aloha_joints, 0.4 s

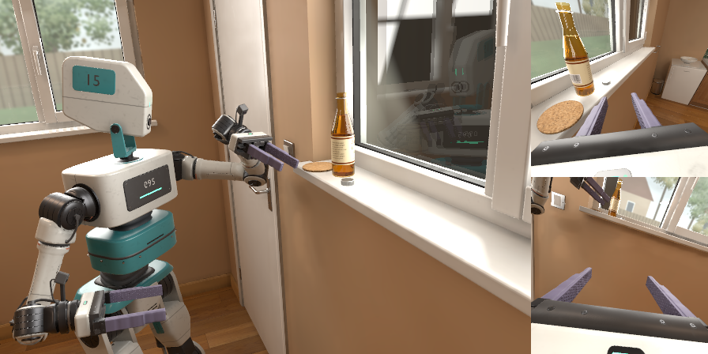R joints -10 23 44 118 -76 76 -62, 430 -322 1062, 72 69 -7, 69 -71 14, 128. L joints 80 22 -43 112 -146 90 52, 596 55 1295, 90 -28 -33, -25 -96 13, 56. Torso joints 385. Camera 1046 -932 1578, -44 85 -28, 89 44 -7
[1.396, 0.385, -0.756, 1.955, -2.545, 1.576, 0.903, 0.44, -0.174, 0.398, 0.760, 2.064, -1.331, 1.327, -1.083, 1.00, 0.385]

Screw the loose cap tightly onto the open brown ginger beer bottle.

[1.650, 0.238, -1.084, 1.635, -2.672, 1.640, 1.118, 0.44, -0.175, 0.396, 0.760, 2.063, -1.329, 1.328, -1.087, 1.00, 0.386]
